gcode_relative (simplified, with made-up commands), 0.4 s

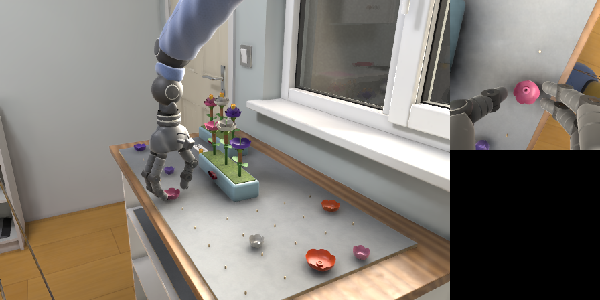R 543 -115 42, 0 1 -100, -96 -27 0, 56, tips 0 -40 177, 15 38 178, -15 38 178. Base. Camera 261 -943 469, 44 83 -35, 88 -47 0

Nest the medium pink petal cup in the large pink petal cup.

G91 G1 X-0.3 Y-0.4 Z-5.6 A0.0 B0.0 C0.0 S55.8
